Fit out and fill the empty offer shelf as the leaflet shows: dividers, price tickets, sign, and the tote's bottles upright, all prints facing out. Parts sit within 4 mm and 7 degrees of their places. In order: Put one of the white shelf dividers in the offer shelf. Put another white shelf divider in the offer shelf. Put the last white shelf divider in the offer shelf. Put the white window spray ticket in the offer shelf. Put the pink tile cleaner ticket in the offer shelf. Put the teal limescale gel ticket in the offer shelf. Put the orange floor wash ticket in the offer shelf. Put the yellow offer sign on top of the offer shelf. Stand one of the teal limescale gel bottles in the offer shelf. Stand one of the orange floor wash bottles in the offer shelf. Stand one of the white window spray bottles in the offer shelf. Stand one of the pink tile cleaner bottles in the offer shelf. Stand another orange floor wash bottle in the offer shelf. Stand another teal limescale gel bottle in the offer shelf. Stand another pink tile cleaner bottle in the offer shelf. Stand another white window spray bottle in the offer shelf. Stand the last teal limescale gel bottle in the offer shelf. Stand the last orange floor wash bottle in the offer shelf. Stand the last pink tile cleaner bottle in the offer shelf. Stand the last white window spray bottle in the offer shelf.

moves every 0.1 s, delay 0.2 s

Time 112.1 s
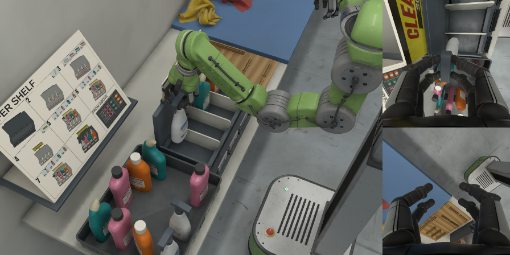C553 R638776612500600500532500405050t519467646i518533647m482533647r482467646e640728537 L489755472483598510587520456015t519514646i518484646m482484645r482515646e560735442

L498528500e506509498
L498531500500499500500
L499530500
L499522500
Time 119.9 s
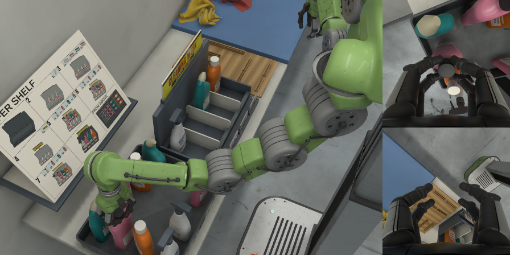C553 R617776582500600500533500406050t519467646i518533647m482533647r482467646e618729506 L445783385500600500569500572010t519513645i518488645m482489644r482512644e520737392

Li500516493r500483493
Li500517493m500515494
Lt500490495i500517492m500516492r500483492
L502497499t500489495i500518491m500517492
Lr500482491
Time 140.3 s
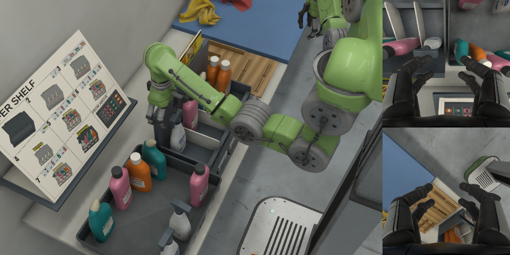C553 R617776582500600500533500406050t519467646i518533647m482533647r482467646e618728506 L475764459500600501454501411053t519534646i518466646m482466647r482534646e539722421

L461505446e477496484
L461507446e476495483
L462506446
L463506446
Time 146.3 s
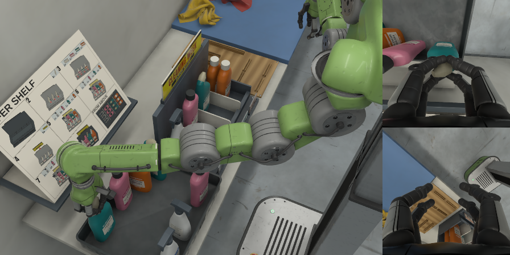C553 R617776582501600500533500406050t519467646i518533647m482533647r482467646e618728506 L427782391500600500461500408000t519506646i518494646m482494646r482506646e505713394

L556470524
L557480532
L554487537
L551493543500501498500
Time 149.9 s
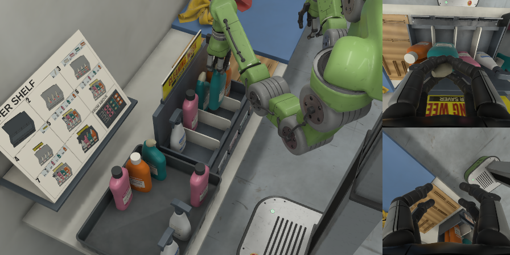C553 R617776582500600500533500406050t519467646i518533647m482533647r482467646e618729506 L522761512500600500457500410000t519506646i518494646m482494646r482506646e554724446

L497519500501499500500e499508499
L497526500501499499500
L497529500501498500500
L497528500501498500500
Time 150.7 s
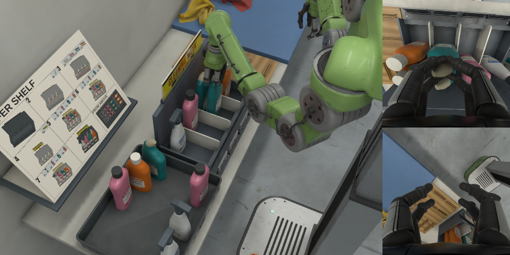C553 R617776582500600500533500406050t518467646i518533647m482533647r482467646e618729506 L520778513500600500460500408000t519506646i518494646m482494646r482506646e553731445

L501503498
L501500498
hold
hold
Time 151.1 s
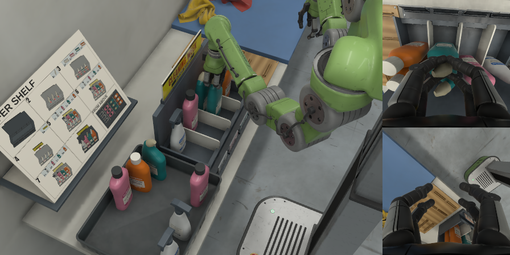C553 R617776582500600500533500406050t519467646i518533647m482533647r482467646e618728506 L520781514500600500460500409000t518506646i518494646m482494646r482506646e553732445

L500501499t500496498i500508496m500508496r500491496
Lt500510501i500492500m500492500r500507500
L501501498t500524501i500474501m500474501r500525501
Lt500529501i500468501m500468501r500531501
Lt500522500i500471500m500471500r500526500
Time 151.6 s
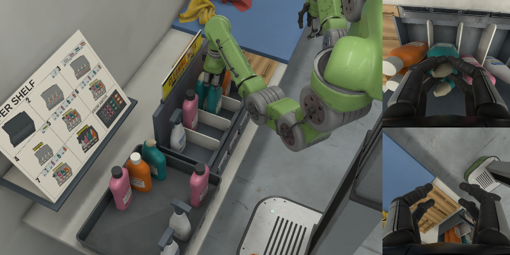C553 R617776582500600500533500406050t518467646i518533647m482533647r482467646e618728506 L520782513500600500460501408003t519511646i518492645m482492645r482509646e553732445

L500496499i500486500m500486500
L500487498i500495500m500496500r500505500
L500477498
L500468498i500501500
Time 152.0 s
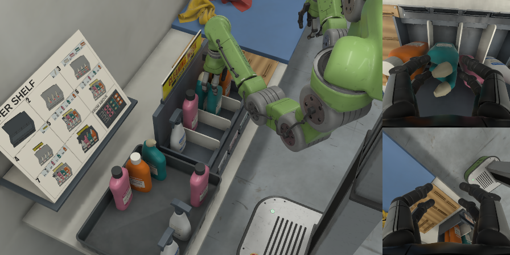C553 R617776582500600500533500406050t519467646i518533647m482533647r482467646e618729506 L520781513500600500460501409060t519537647i518462646m482461646r482538646e553733445

L498463495
L489462484499499500500
L478465470
L468473457499499500500
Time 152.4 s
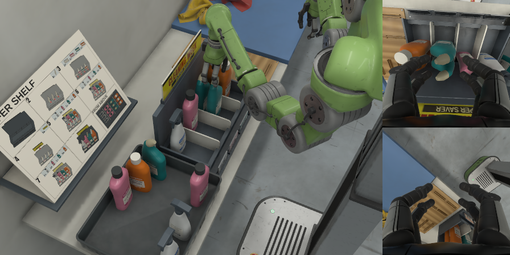C553 R617776582500600500533500406050t519467646i518533647m482533647r482467646e618729506 L519768512500600501460501408060t519538647i518462647m482462647r482538647e553728445

L462483449499498500500
L460494446
L459502445499498500500
L459507445
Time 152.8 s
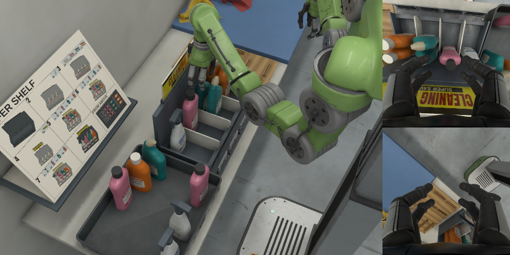C553 R617776582500600500533500406050t518467646i518533647m482533647r482467646e618728506 L506758495500600501462500408060t519538647i518462647m482462647r482538647e549723438

L458508445499499500500
L458508446499499500500
L458508446499498500500
L458508447
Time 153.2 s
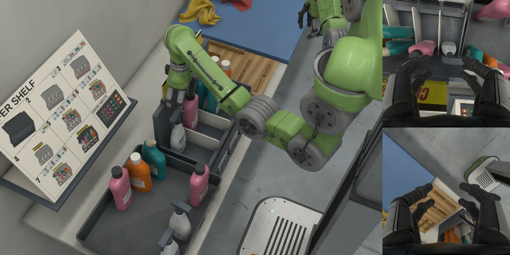C553 R617776582500600500533500406050t518467646i518533647m482533647r482467646e618729506 L488761474500600500463500407060t519538647i518462647m482462647r482538647e544724427

L457509447
L456510448500499501500
L456511449
L456511449
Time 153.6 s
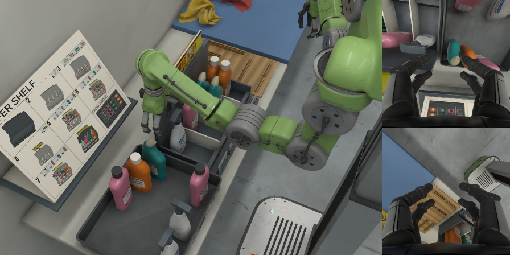C553 R617776582500600500533500406050t518467646i518533647m482533647r482467646e618729506 L470765453501600500465500406060t519538647i518462647m482462647r482538647e537724419

L457511450
L459511453
L464510458
L473508467
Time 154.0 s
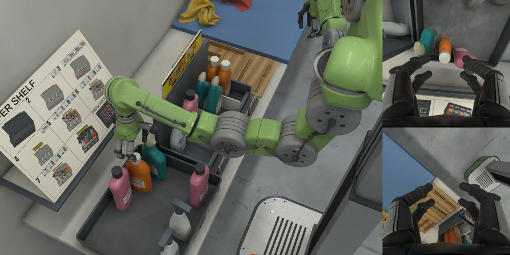C553 R617776582500600500533500406050t518467646i518533647m482533647r482467646e618729506 L452770432501600500466501406060t519538647i518462647m482462647r482538647e525724413

L482506478
L492503489
L498500497500499501500
hold
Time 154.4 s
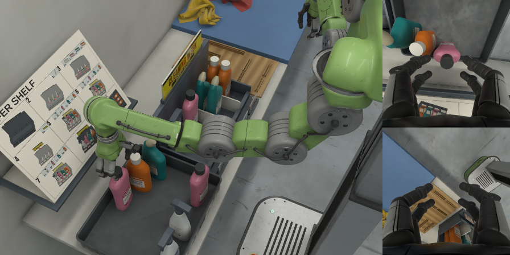C553 R617776582500600500533500406050t518467646i518533647m482533647r482467646e618729506 L441773420501600500466501406060t519538647i518462647m482462647r482538647e517721408

hold
hold
L501500499
hold
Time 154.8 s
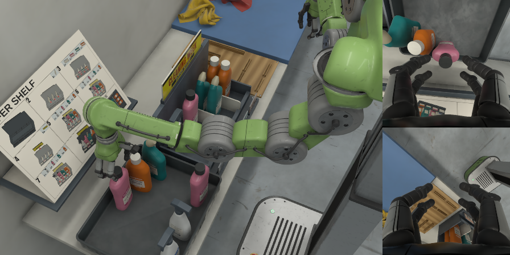C553 R617776582500600500533500406050t518467646i518533647m482533647r482467646e618729506 L441773420500600500466500406060t519538647i518462647m482462647r482538647e516721407

L501500499
hold
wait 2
L500509501500502500500t500494500i500506500m500506500r500494500
L499518502500504500500t500489500i500511500m500511500r500489500
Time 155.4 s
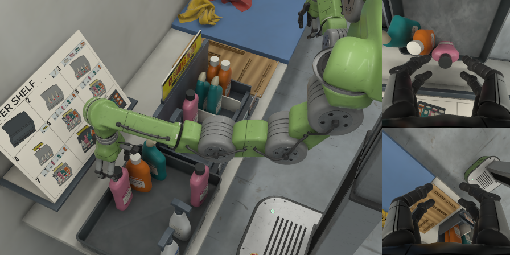C553 R617776582500600500533500406050t518467646i518533647m482533647r482467646e618729506 L441773420500600500466500406060t519538647i518462647m482462647r482538647e516722407

L499522502t500488500i500512500m500512500r500488500
L499519500500501501500t500488500i500512500m500512500r500487500
L501513499t500488500i500512500m500512500r500487500
Lt500488500i500512500m500512500r500487500
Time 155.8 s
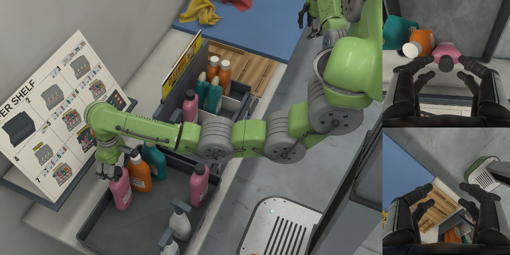C553 R617776582500600500533500406050t519467646i518533647m482533647r482467646e618729506 L440779421501600500463500407042t519528647i518471647m482471647r482530647e516723408

Li500509500m500509500
Lt500494498i500509497m500509497r500491497
Lt500490495i500515493m500515493r500485493
L500499500t500488494i500517492m500517492r500483491
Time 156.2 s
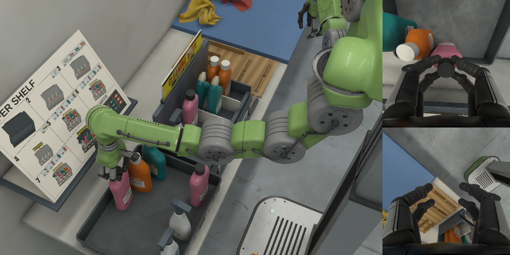C553 R617776582500600500533500406050t519467646i518533647m482533647r482467646e618729506 L440783421500600500463500407017t519516647i518483647m482483647r482517647e516725408

Lm500513494r500486493
Lt499488495i500517493m500515494r500484493
Lt499489496
hold
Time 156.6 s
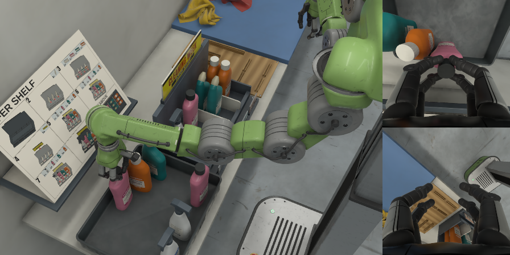C553 R617776582501600500533500406050t519467646i518533647m482533647r482467646e618729506 L440783421500600500463500407009t519512645i518487645m482489644r482511645e516725408

hold
hold
L501497500
L501496500
hold
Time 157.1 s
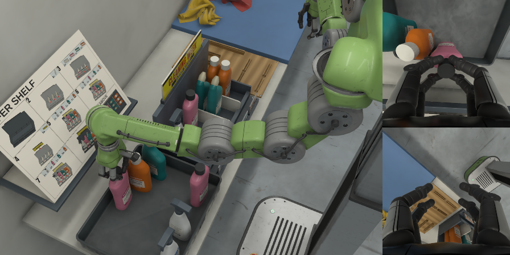C553 R617776582500600500533500406050t518467646i518533647m482533647r482467646e618728506 L440783421500600500463500407008t519511645i518487645m482490645r482510645e516725408

hold
hold
L502487499
L505476498
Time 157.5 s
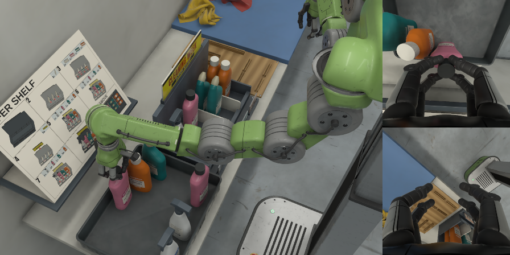C553 R617776582501600500533500406050t519467646i518533647m482533647r482467646e618729506 L440782421500600500463500407008t519511645i518487645m482490645r482510645e516725408

L515465494500501500500t499489495i500518492m500515493r500483493
L530460490t499487493i500520490m500518491r500481490
L545460491500502500500t499485493i500523489m500520490r500479489
L555465496t499484492i500524488m500521489r500478488
